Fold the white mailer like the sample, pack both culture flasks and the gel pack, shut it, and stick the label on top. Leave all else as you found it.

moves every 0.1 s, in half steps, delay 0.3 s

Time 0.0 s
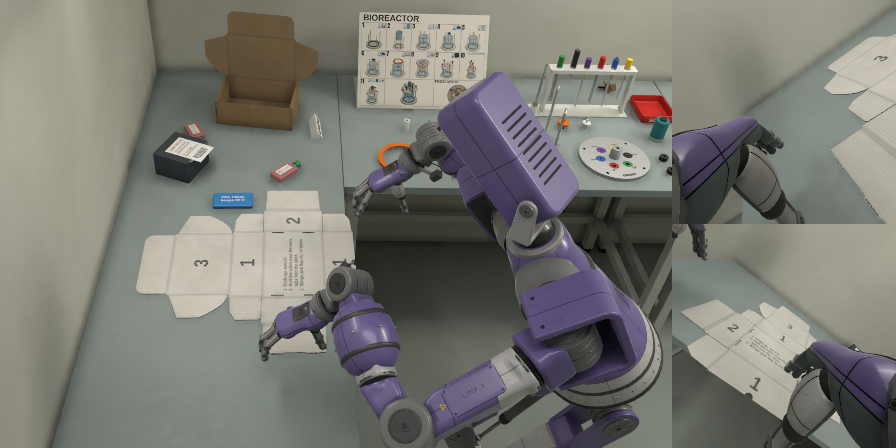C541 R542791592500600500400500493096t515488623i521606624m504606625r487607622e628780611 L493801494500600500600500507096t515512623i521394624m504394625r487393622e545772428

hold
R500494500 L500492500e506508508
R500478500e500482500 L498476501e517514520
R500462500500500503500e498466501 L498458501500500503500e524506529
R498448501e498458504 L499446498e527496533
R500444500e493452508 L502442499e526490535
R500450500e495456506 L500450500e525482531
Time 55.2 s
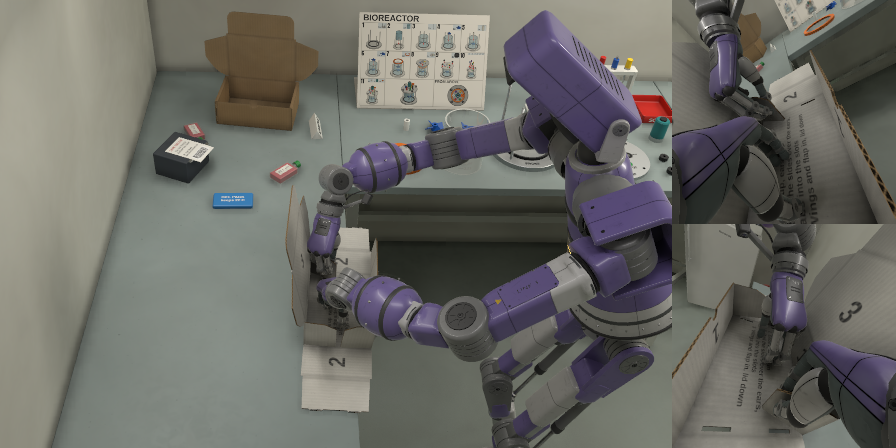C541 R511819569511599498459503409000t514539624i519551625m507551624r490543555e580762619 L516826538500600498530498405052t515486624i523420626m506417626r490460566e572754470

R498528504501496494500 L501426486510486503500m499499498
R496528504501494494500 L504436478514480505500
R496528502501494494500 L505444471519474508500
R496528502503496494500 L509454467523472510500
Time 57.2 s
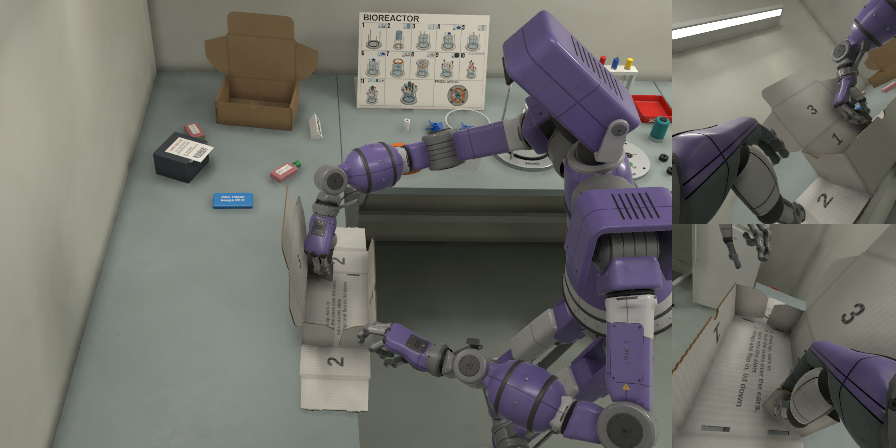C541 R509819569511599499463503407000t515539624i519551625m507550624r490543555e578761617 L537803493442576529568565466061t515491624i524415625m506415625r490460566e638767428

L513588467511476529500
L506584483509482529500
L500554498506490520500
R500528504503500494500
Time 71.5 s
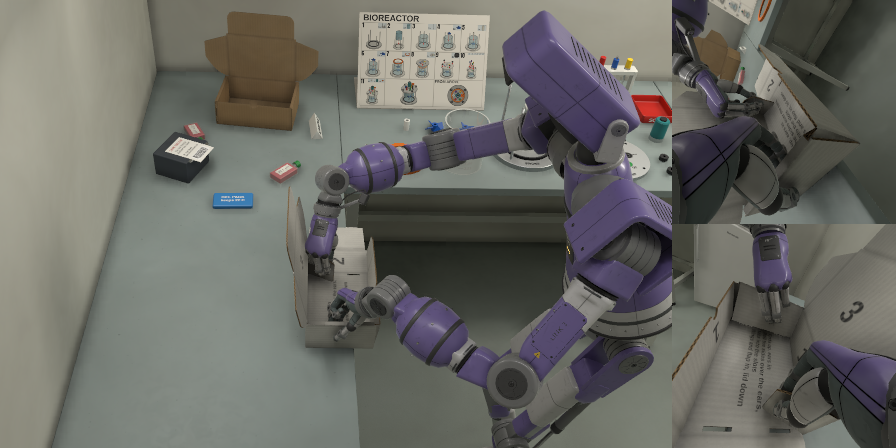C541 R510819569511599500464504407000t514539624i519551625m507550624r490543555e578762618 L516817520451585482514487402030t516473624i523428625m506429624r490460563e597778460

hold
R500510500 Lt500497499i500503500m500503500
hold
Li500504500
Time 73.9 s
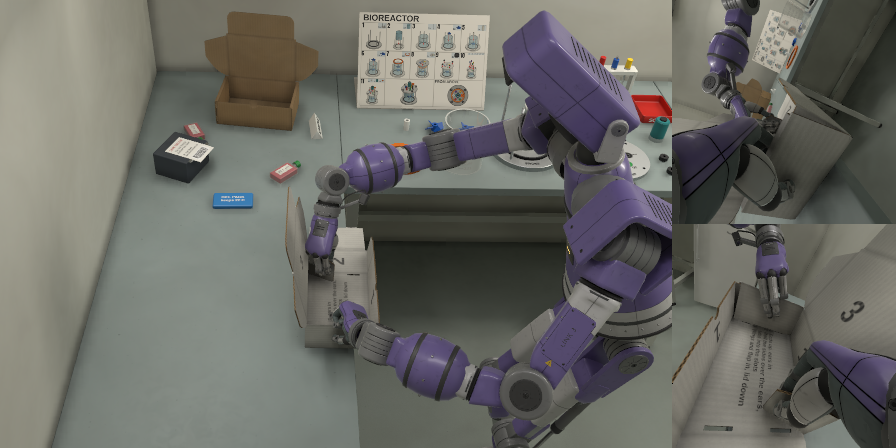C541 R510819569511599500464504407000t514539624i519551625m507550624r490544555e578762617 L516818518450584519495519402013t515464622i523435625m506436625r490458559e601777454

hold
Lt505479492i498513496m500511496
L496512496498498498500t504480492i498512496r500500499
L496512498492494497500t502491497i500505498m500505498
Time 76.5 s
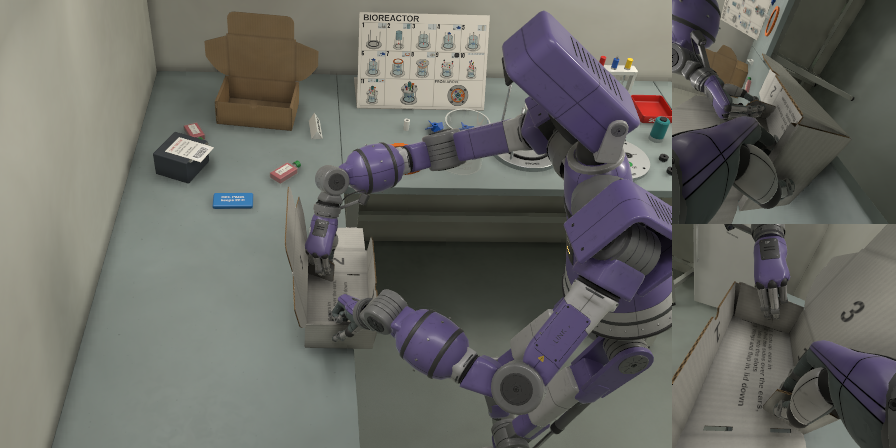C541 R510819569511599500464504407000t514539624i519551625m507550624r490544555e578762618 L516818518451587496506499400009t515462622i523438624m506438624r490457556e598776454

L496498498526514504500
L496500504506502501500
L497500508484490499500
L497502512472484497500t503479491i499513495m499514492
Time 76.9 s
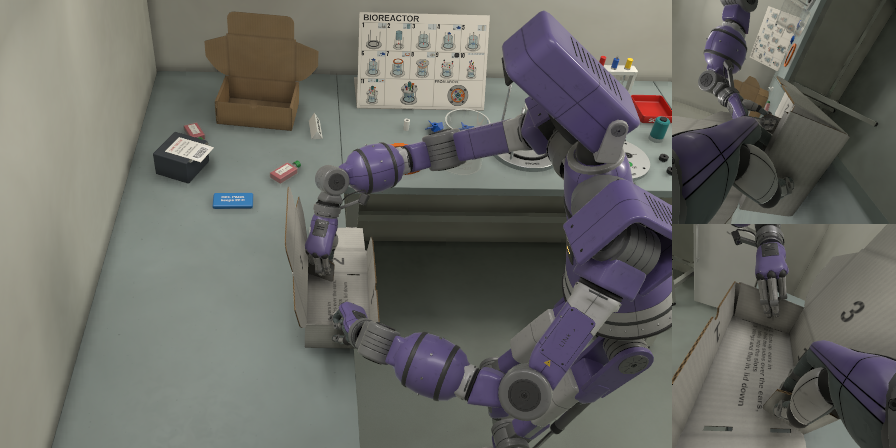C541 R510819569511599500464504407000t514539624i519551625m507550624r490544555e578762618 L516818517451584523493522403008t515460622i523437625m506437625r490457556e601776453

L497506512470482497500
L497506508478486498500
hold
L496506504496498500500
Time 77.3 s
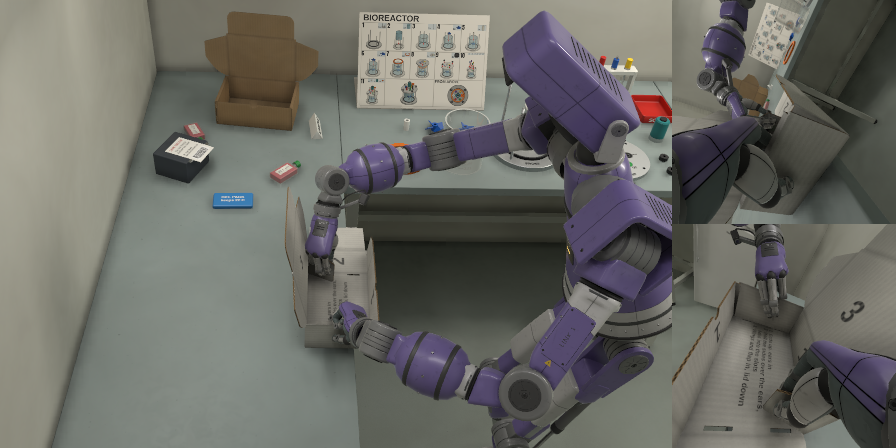C541 R510819569511599500464504407000t514539624i519551625m507550624r490544555e578762617 L516818517450585515497516401007t515460622i523438625m507438624r490457555e600775452

hold
hold
L496514504490494497500t503477489i499510496m498512494
L497522506480490496500t502483493i499506498m499508497
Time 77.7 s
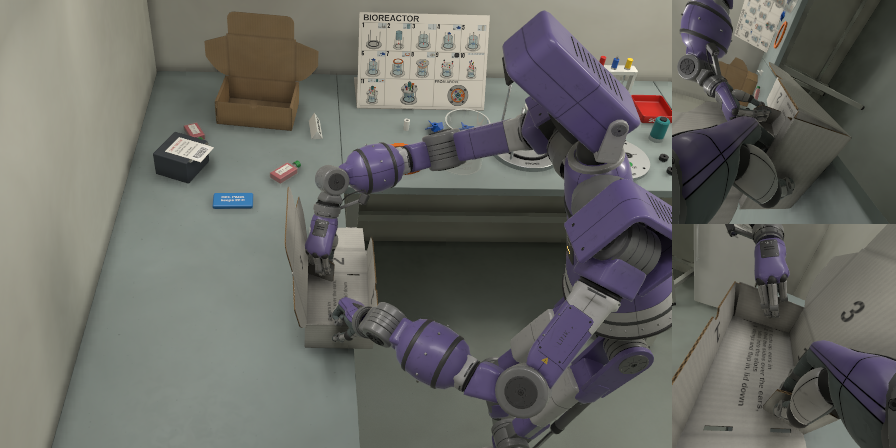C541 R510819569511599500464504407000t514539624i519551625m507550624r490544555e578762617 L516818517450586503504505400007t515461622i523439624m507439623r490457556e599775452

L497530506484492498500t502488496i499503499m499505498
L496536502t502492497i500501500m500503499
L496540500t502492497m500501500
L498544498t502493498i500499500m500500501
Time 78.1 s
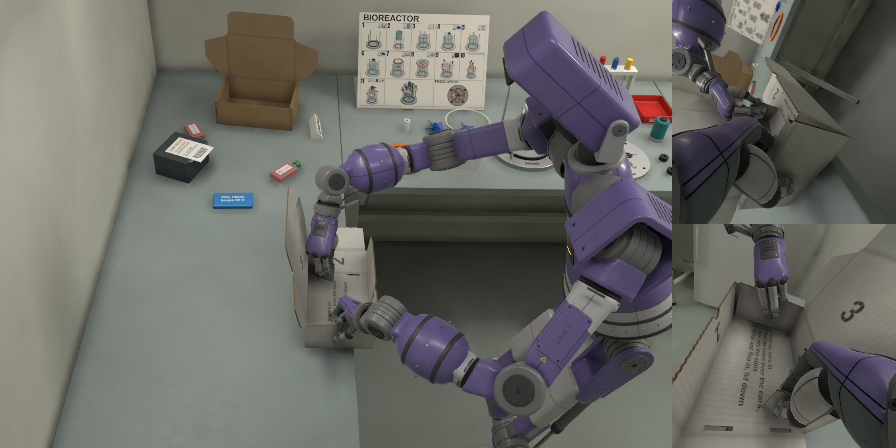C541 R510819569511599500464504407000t514539624i519551625m507550624r490544555e578762617 L516819517450587495508498400007t514461622i523439623m506439623r490457556e598775453

Lt502494498m500499501r500500502
Lt502494499i500499501m500499501
Lt501494499i500499501
Lt501494499m500499501
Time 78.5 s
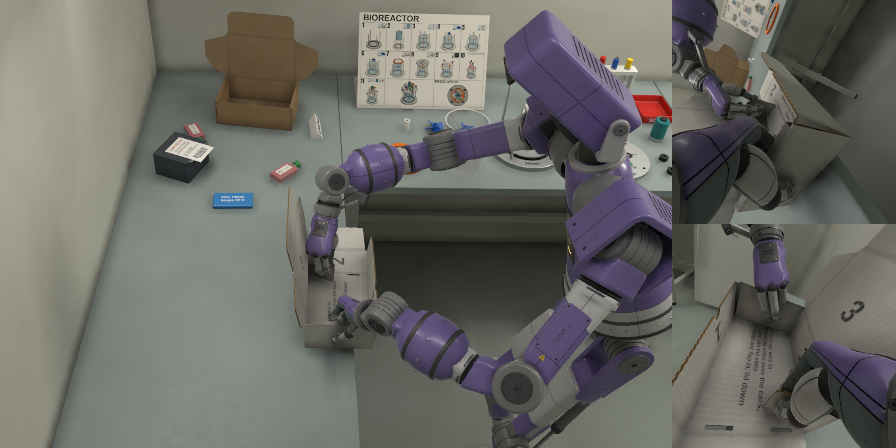C541 R510819569511599500464504407000t514539624i519551625m507550624r490544555e578762617 L515820518449586493509497400011t514465623i523439624m506440623r490457553e598775455

Lt501494499
Lt501495499
L501540494
L501536494t502488496i500503499m500503498r500500505
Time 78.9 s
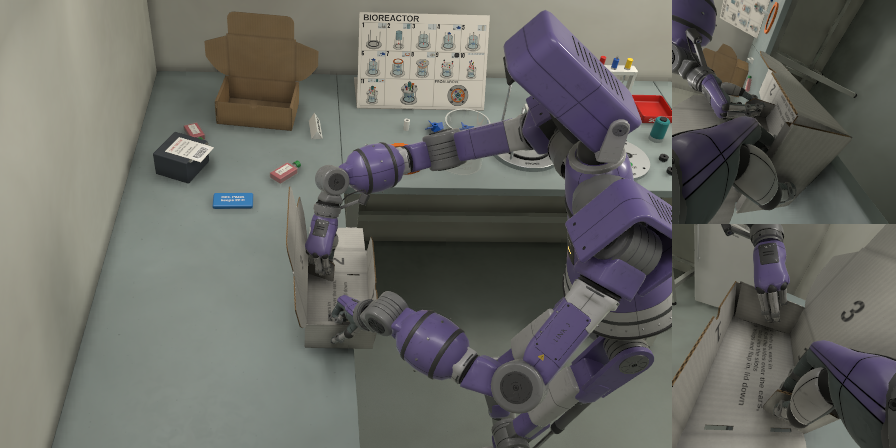C541 R510819569511599500464504407000t514539624i519551625m507550624r490544555e578762617 L515820518449586492509496400014t514466624i523437625m506438624r490457552e597775455

L501530494t503477491i499508497m500508496
L501524494t504470486i498512495m499512494
Lr500500504
Lt505470486i499510497m500510496
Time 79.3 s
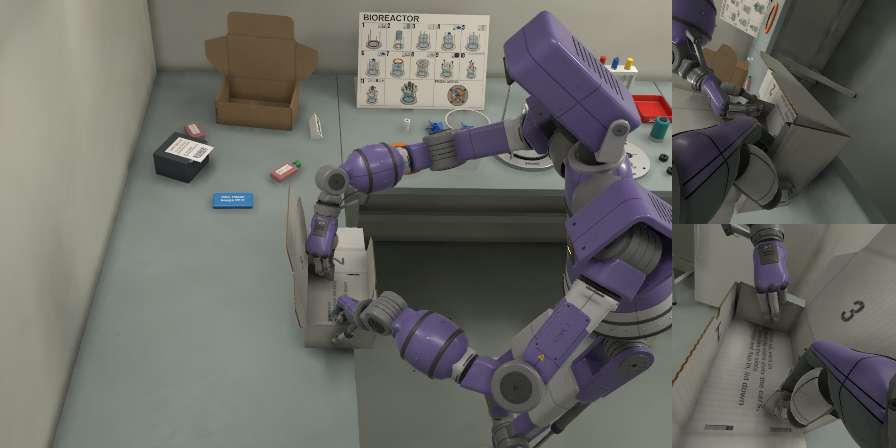C541 R510819569511599500464504407000t514539624i519551625m507550624r490544555e578762617 L515820518449586492509496400013t514466624i523438624m506438624r489458552e597775455

Lr501500503
Lm500509496
hold
hold
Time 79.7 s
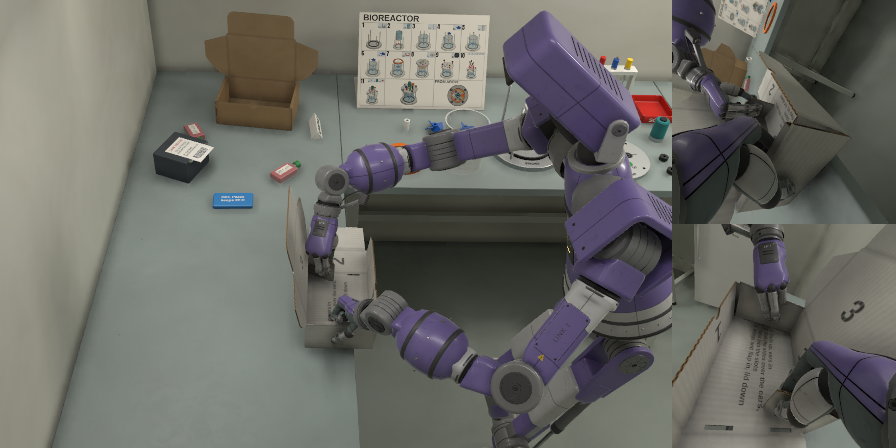C541 R510819569511599500464504407000t514539624i519551625m507550624r490544555e578762617 L515820518449586491509495400007t514464623i522442623m506442623r489457553e597775455

L500532496t504474488i499507497m499508497r500500502
L500538496t503478491i499505498m499505498
L500542496t503482493i500503499m499503499
L502546496t502484494i500501499m500502499
Lt502486495i500501500m500501500
L501546494t502487496i500500501
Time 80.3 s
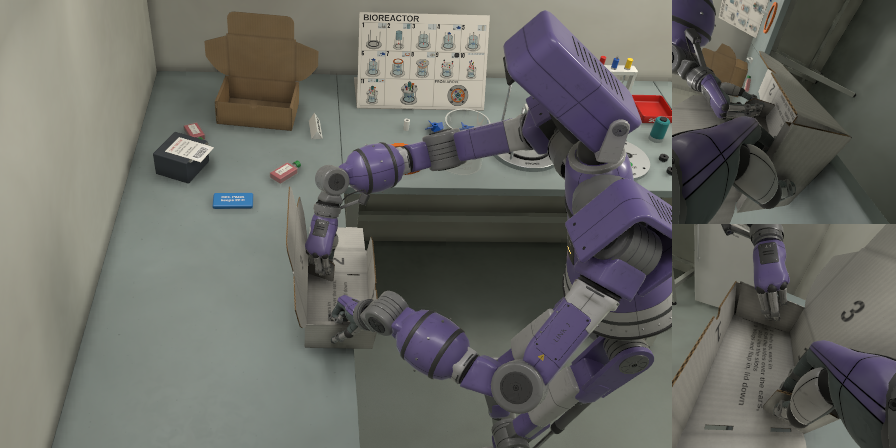C541 R510819569511599500464505407000t514539624i519551625m507550624r490544555e578762617 L515820518449585492509496400007t515465624i523442623m506442623r490457553e597775455

Lt502488496m500500501
Li500499500
L501544494t502485495i500501499m500501499r500500504
L501536494t503475490i499506497m500506496
L501528494t504469486i498509496m499509495
L501520494
L500512496504500496500t505469486i499510497m499510496
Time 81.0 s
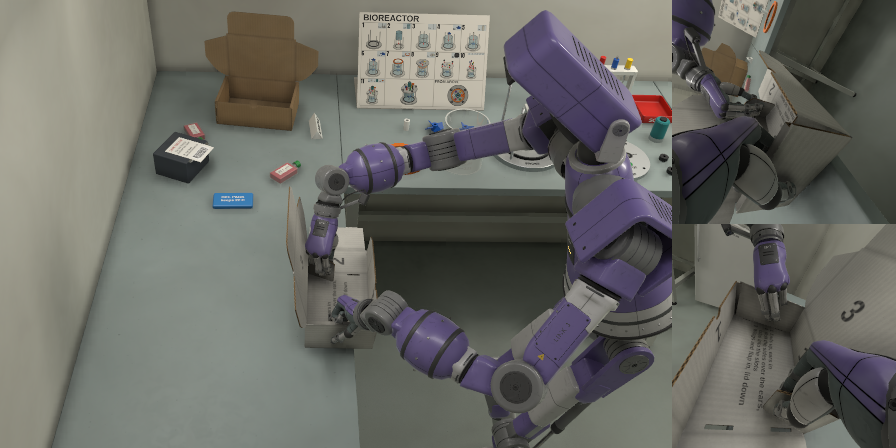C541 R510819569511599501464505407000t514539624i519551625m507550624r490544555e578762617 L515820518449585491509495401009t515466623i523442623m506442623r489457552e597775455

L499510494514508497500
L499508492526514498500
L499508492522510498500
Lt504469485
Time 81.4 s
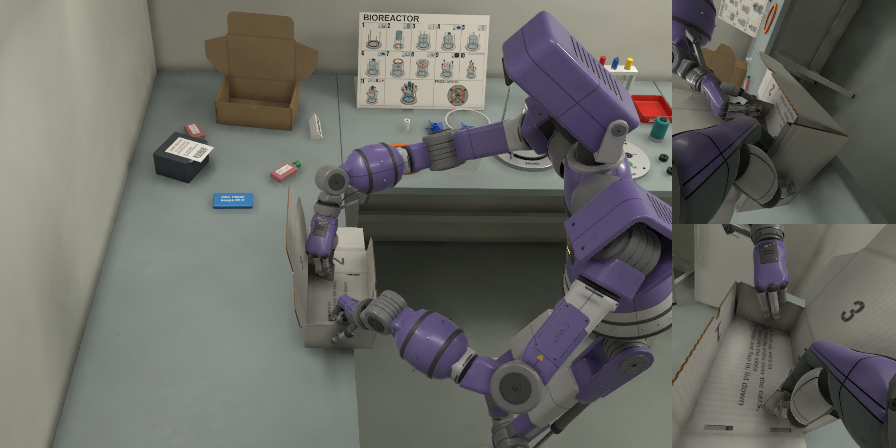C541 R510819569511599500464504407000t514539624i519551625m507550624r490544555e578762617 L515820518450586493508496400007t514464624i523442624m505442623r489457554e597775454

hold
hold
L497508494514506497500
L497508492526512498500
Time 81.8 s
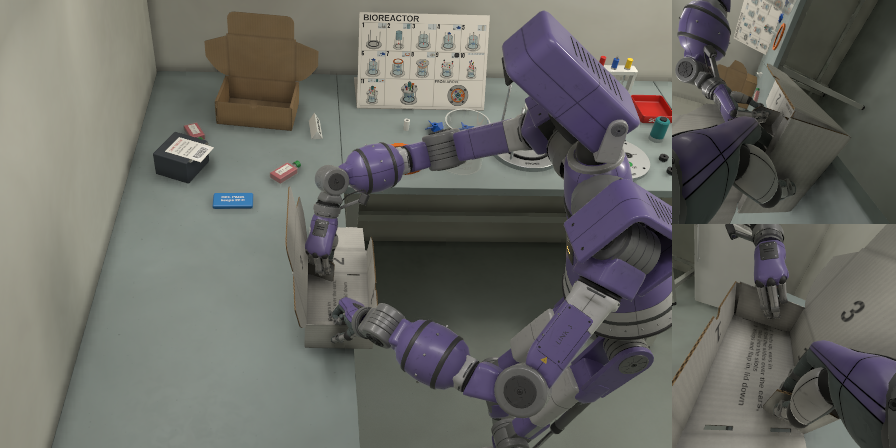C541 R510819569511599500464504407000t514539624i519551625m507550624r490544555e578762617 L515819518449586505502506400006t515464624i523443624m505443623r489456556e599774452

L497506490532516497500
L499506492530514497500r500501499
L499508494522510498500i498509496
Lm500510494
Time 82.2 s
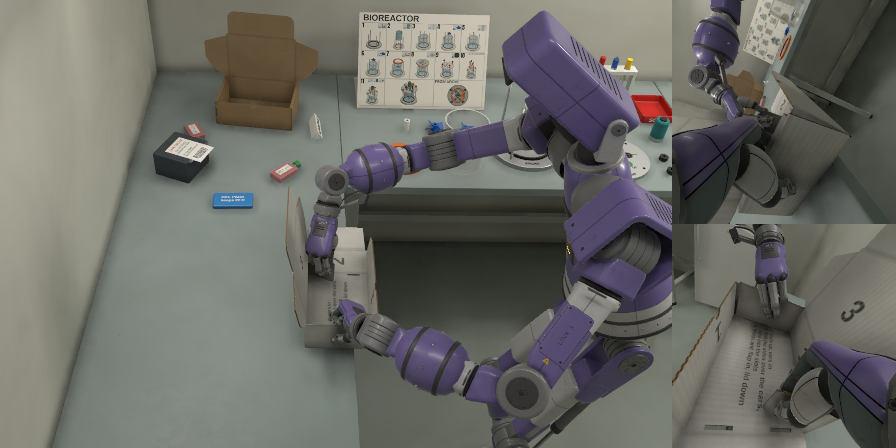C541 R510819569511599500464504407000t514539624i519551625m507550624r490544555e578762617 L515819518449585516496516401007t515465624i523443624m505443624r489455557e599774452

Lr500501499
L498506500
hold
L498504498508504499500
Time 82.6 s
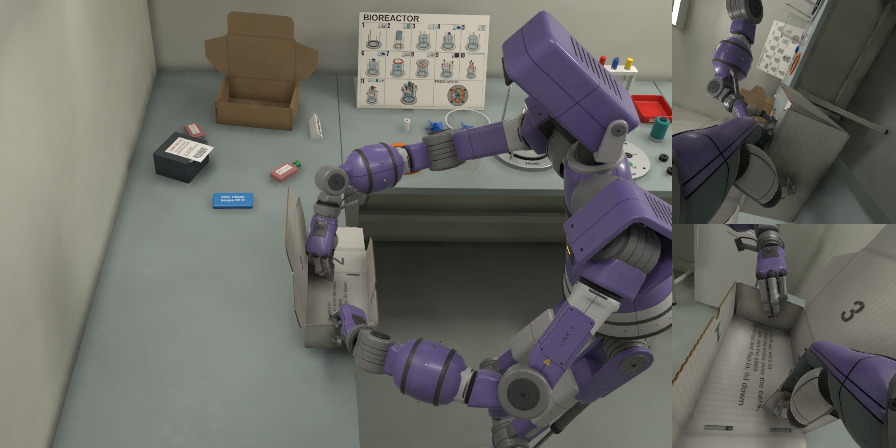C541 R510819569511599500464504407000t514539624i519551625m507550624r490544555e578762617 L515819518451582529490527404006t515464624i523443624m505443624r489455558e600776453

L498502498514506499500
L498500498512504499500
L498500500504500500500
L500502504490492499500
L501504506476486496500t502471486
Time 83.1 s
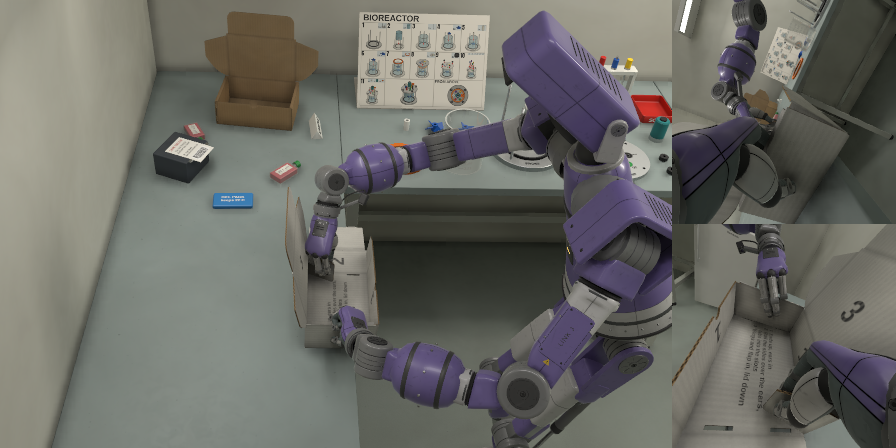C541 R510819569511599500464504407000t514539624i519551625m507550624r490544555e578762617 L515819517452581534487532406006t515463623i523443624m505442624r489455558e600776454

L501508508470482497500t502469486i498513495m500514493
L499514508468480497500r500501499
L499520508466480497500
L499528508465482495500
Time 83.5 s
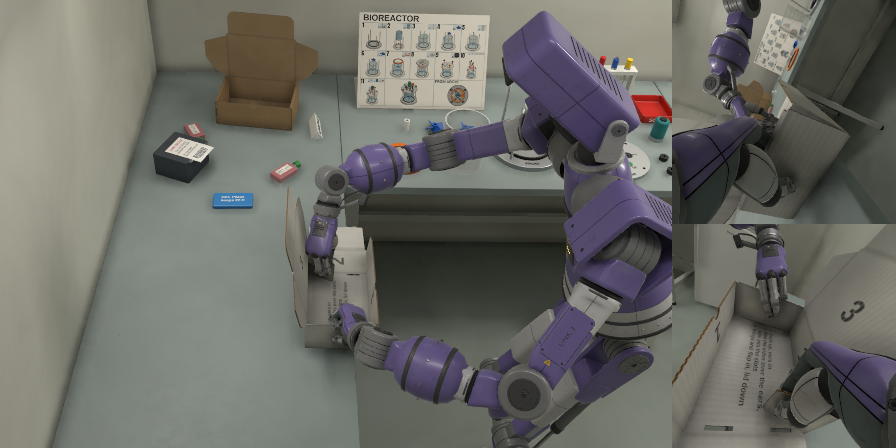C541 R510819569511599500464504407000t514539624i519551625m507550624r490544555e578762617 L515819517450584521494521402005t516462623i523442624m505442624r489456556e600775452

L498534504478488496500
L498538500488494497500t505468484i499511496m500512495
L498538498
hold
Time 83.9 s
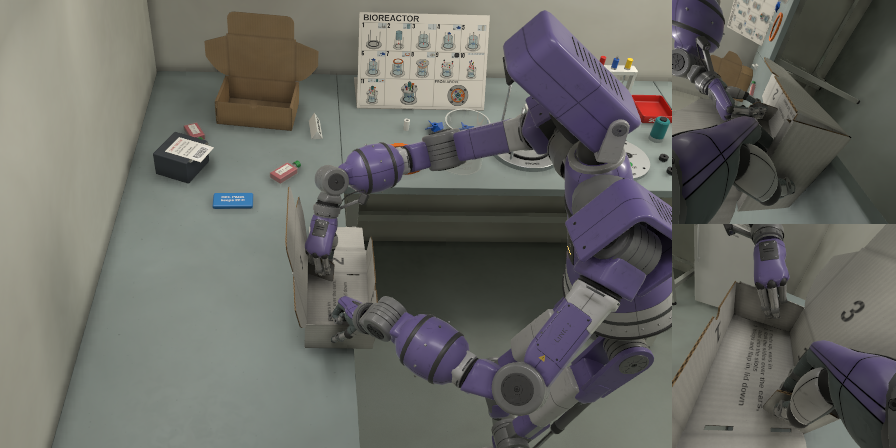C541 R510819569511599501464505407000t514539624i519551625m507550624r490544555e578761617 L515819518450586495507499400004t514463624i522445623m505444623r489457554e597773452

hold
L498540496t504473489i500506498m500507498
L498542496t503478492i500504499m500505499
L498544496t503482493i500502499m500503499
L498546496t503484495i500501500m500502500
L500546496t502486496i500501500m500501500
Lt502487496i500499500
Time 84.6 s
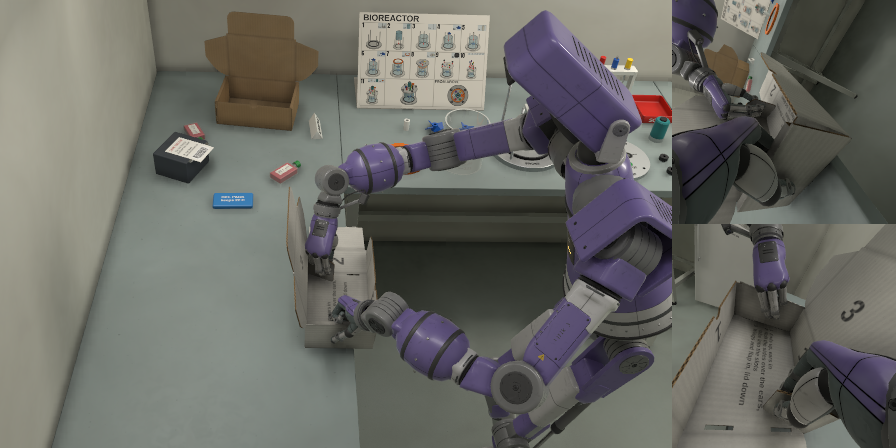C541 R510819569511599501464505407000t514539624i519551625m507550624r490544555e578761617 L515820518449586493509497400005t514464624i523445623m506444623r489457554e597774453

Lt502488496i500499500
Lt502488497m500500501
Lt502490498i500499501
L499546494m500499501r501500503
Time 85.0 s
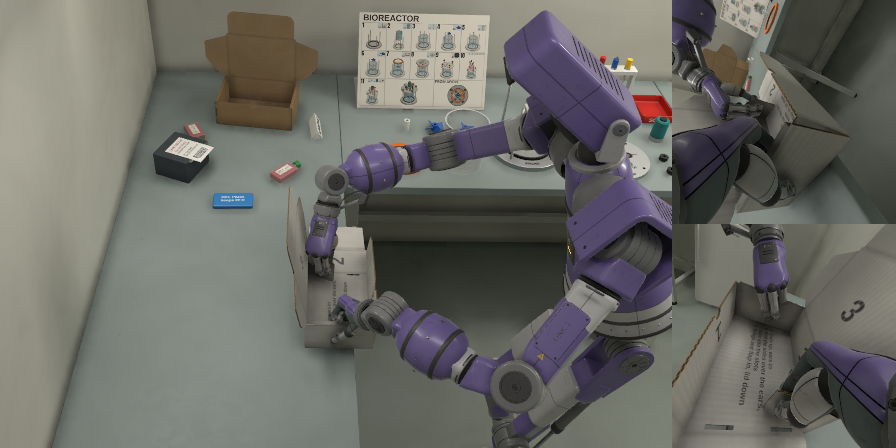C541 R510819569511599501464505407000t514539624i519551625m507550624r490544555e578761617 L515820518449585492509496400006t514465625i523444624m506444623r489457553e597774453

L499548494t502491498i500499501m500499500r501500504
L501550494i500499500r501500505
L501552492t501491498r501500506
Lt501492498
Li500499500m500499500r501501507
hold
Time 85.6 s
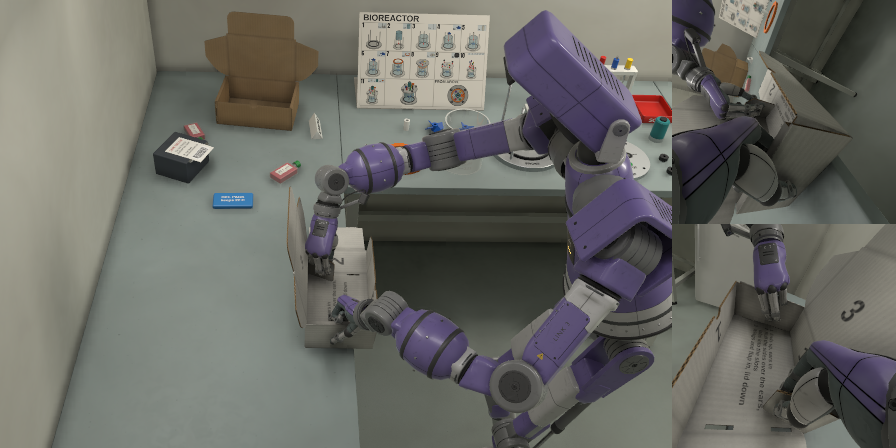C541 R510819569511599501464505407000t514539624i519551625m507550624r490544555e578761617 L515820519448585492509496400009t514467625i523442625m506443624r489458552e596774454

Lr500500508
R492506501500500498500 L492504501500500498500
hold
R494506501
L500510500502500500500
Lr501501503
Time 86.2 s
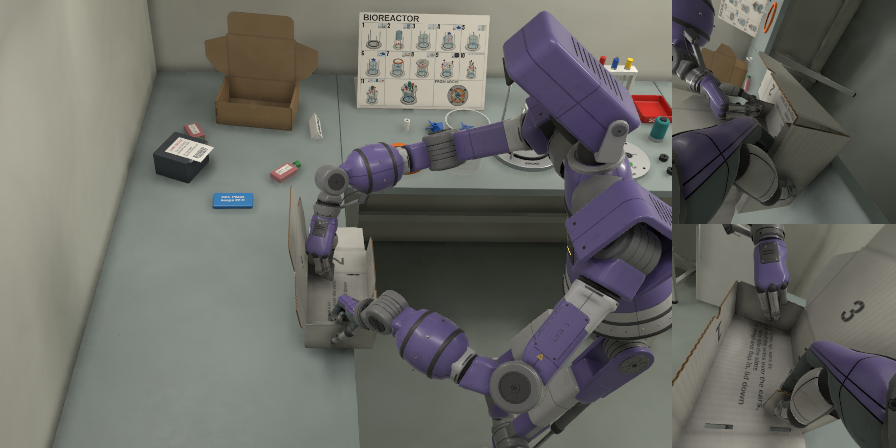C541 R509819569510599501465505407000t514539624i519551625m507551624r490543555e578762617 L515819519449585491509495401010t515466625i523441625m506442624r489458557e596774453

Rt505531485m498487493
R508522499499502494500t504523490i502490495m498491495 L506530499500500496500
R514534503499502492500t503518493i502492496m499493496 L512554497499500492500
R514538503499502490500t503513496i502494498m501495498 L514562497
